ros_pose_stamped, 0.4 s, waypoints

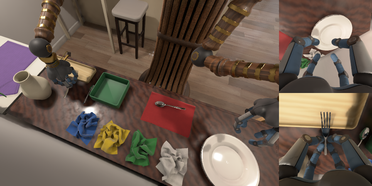R 561 -557 39, 0 0 -100, 67 74 0, 17, tips 0 -19 179, 20 1 179, 1 18 178, -17 0 177. L 543 398 188, 37 0 -93, -14 99 -6, 60, tips 0 40 179, 39 0 179, 0 -39 179, -40 0 179. Base. Camera 817 0 745, -44 -15 -88, -36 93 2
right_pose: {position: {x: 0.5612, y: -0.5573, z: 0.0387}, orientation: {x: 0.362, y: 0.932, z: -0.001, w: 0.003}}
right_gripper: {position: 0.0171}
right_thumb: {thumb_x: 0.0000, thumb_y: -0.0191, thumb_z: 0.1795}
right_index: {index_x: 0.0202, index_y: 0.0014, index_z: 0.1793}
right_middle: {middle_x: 0.0006, middle_y: 0.0176, middle_z: 0.1785}
right_ring: {ring_x: -0.0170, ring_y: -0.0005, ring_z: 0.1774}
left_pose: {position: {x: 0.5427, y: 0.3980, z: 0.1876}, orientation: {x: -0.076, y: 0.979, z: -0.016, w: 0.189}}
left_gripper: {position: 0.0599}
left_thumb: {thumb_x: 0.0000, thumb_y: 0.0402, thumb_z: 0.1787}
left_index: {index_x: 0.0393, index_y: 0.0000, index_z: 0.1785}
left_middle: {middle_x: 0.0000, middle_y: -0.0393, middle_z: 0.1785}
left_ring: {ring_x: -0.0397, ring_y: 0.0000, ring_z: 0.1790}
base: {forward: 0.0000, left: 0.0000, turn_left: 0.000}

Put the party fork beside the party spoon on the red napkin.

right_gripper: {position: 0.0259}
right_thumb: {thumb_x: 0.0000, thumb_y: -0.0227, thumb_z: 0.1785}
right_index: {index_x: 0.0229, index_y: 0.0006, index_z: 0.1784}
right_middle: {middle_x: 0.0006, middle_y: 0.0226, middle_z: 0.1783}
right_ring: {ring_x: -0.0228, ring_y: -0.0005, ring_z: 0.1793}
left_pose: {position: {x: 0.5426, y: 0.3981, z: 0.1876}, orientation: {x: -0.076, y: 0.979, z: -0.016, w: 0.189}}
left_gripper: {position: 0.0601}
left_thumb: {thumb_x: 0.0000, thumb_y: 0.0404, thumb_z: 0.1783}
left_index: {index_x: 0.0397, index_y: 0.0000, index_z: 0.1786}
left_middle: {middle_x: 0.0000, middle_y: -0.0397, middle_z: 0.1787}
left_ring: {ring_x: -0.0397, ring_y: 0.0000, ring_z: 0.1785}
base: {forward: 0.0000, left: 0.0001, turn_left: 0.000}
